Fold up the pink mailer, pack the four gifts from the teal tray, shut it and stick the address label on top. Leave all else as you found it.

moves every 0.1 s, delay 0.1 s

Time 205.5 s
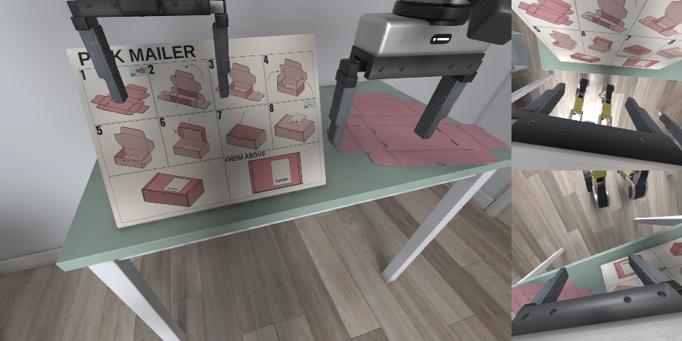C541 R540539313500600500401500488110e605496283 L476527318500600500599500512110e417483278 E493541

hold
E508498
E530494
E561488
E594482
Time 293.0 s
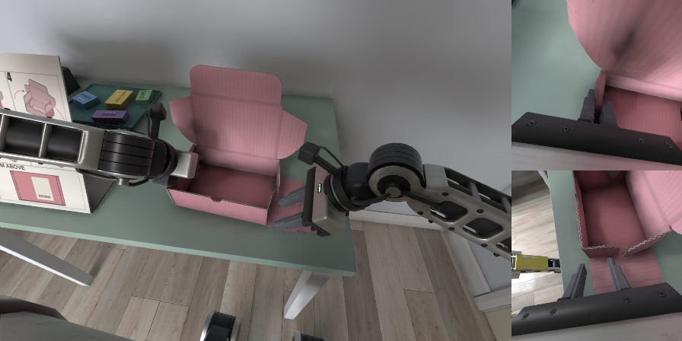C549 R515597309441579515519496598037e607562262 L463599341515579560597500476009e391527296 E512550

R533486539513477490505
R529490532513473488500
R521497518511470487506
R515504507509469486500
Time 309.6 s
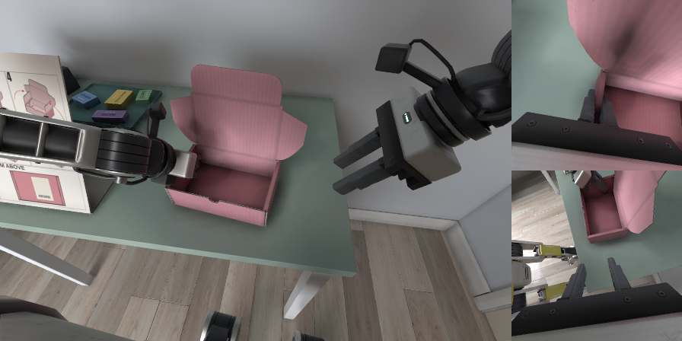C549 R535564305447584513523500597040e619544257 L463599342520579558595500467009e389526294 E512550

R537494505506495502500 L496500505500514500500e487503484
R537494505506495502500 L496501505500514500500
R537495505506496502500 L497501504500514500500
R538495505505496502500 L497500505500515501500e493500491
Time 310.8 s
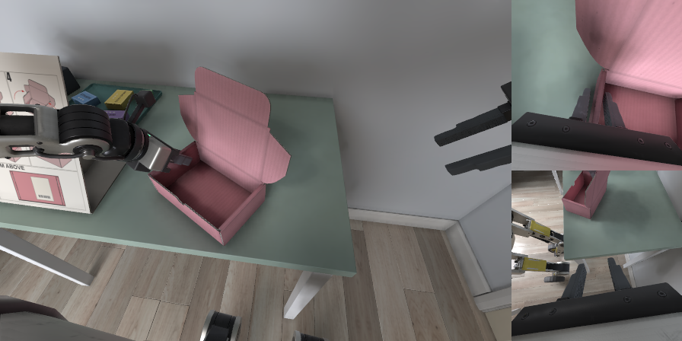C549 R569559309439577518509484598040e627539235 L457591342537579549580501439036e379526278 E512550

L481453495492481502516
L483456505489473503500
L485459512487468504516
L485460516486465505500
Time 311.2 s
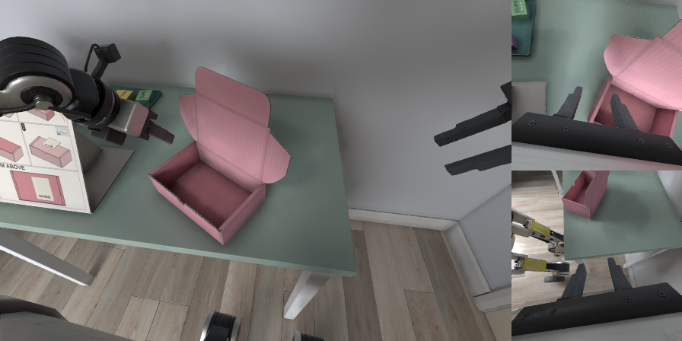C549 R569559309439577518509484598040e627539235 L449572343516587547596497471068e379522279 E512550

L487462515487466505500
L492475508492478503500
hold
hold
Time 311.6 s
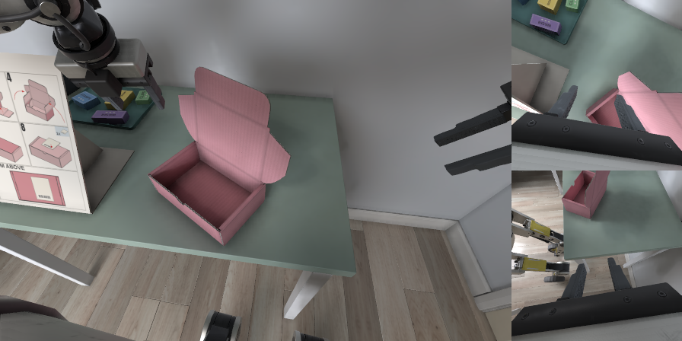C549 R569559309439577518509484598040e627539235 L446562347499592538600500504068e385515288 E512550

hold
hold
hold
R500498500 L500499501e501494500
R500494500e500493499 L500494501e501490500
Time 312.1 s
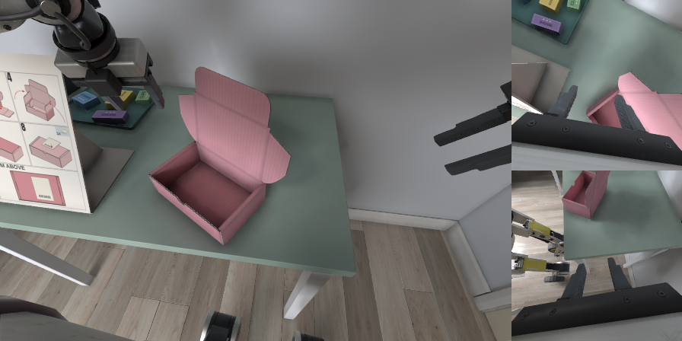C549 R569559309439577518509484598040e627539235 L446562347498592538600500503068e386514288 E512550

R500488500e500487499 L500487500e500486500
R500482500e500481499 L500482499e500482500
R500477500e500477499 L500477500e500477500
R500472500e500476500 L500472500e501475500
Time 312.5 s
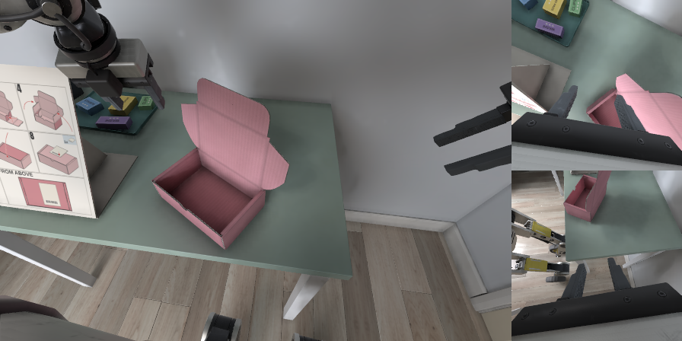C549 R569559309439577518509484598040e627539235 L446562347499592538600500503068e386514288 E512550

R500472500e500476501 L500472500e501475500
R500476500e500478500 L500475500e501477500
R500479500e500480499 L500479500e500479501
R500478500e500479499 L500478500e500479501
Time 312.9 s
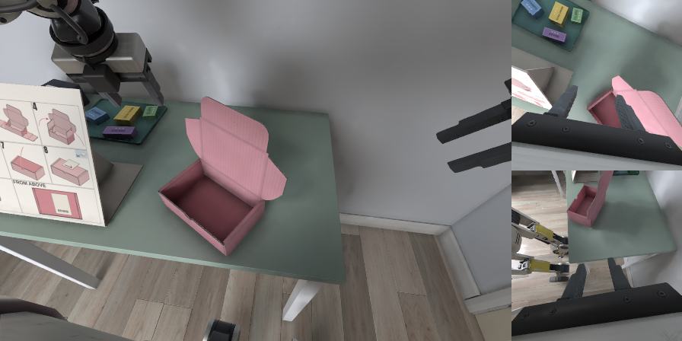C549 R569557309439577518509484598040e627539235 L446560347499592538600500503068e386514288 E512550

R500478500e500477499 L500478500e500478500
R500478500e500477499 L500478500e500477500
R500478500e500477499 L500478500e500477500
R500478500e500478499 L500477500e500477500
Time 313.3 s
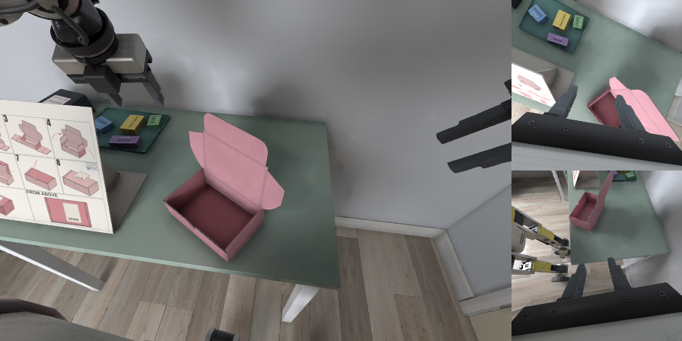C549 R569557309439577518509484598040e627539235 L446561347499592538600500503068e386514288 E512550

R500477500e500477499 L500477500e500477500
R500478500e500477499 L500478500e500477500
R500482500e500478498 L500483500e500478500
R500489500e500484498 L500489500e500484500
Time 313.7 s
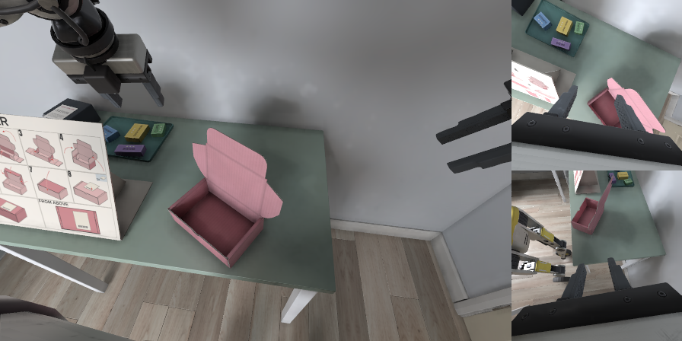C549 R569558309439577518509484598040e627539235 L446561347499592538600500503068e386514288 E512550

R500495500
L500499500
hold
hold
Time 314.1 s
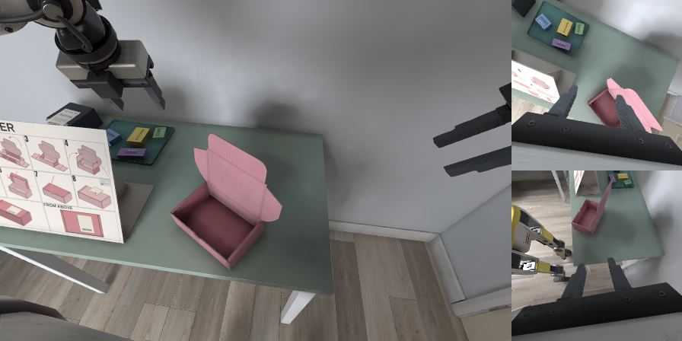C549 R569559309439577518509484598040e627539235 L446562347498592538600500503068e386514288 E512550

hold
hold
B499500497
B498500491
B496500483
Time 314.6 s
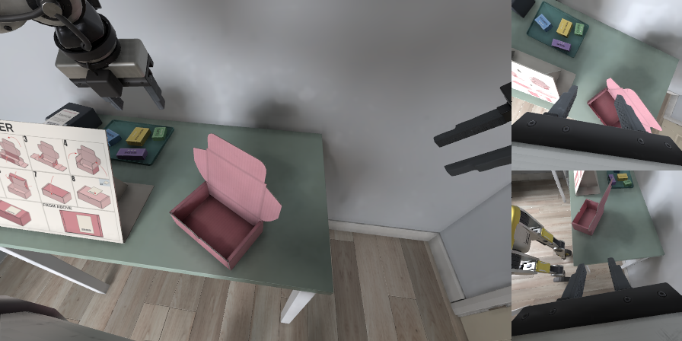C549 R569559309439577518509484598040e628539235 L446562347499592538600500503068e386514288 E512550

B495500476
B493500470
L501500500 B492500463
R501500499 B490501457
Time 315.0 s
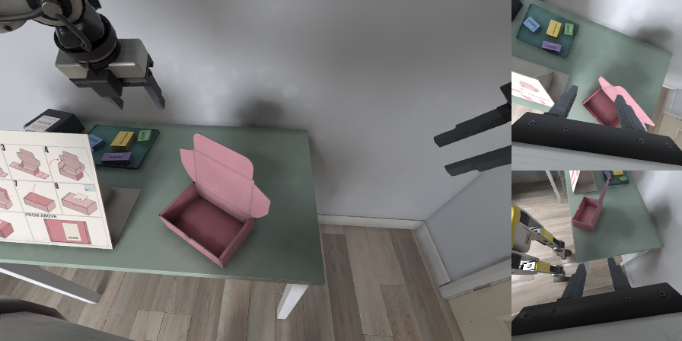C549 R569559309439577518509484598040e627539235 L446562347499592538600500503068e386514288 E512550

B489501451
B488501446
B487500440
L501500501 B485500436
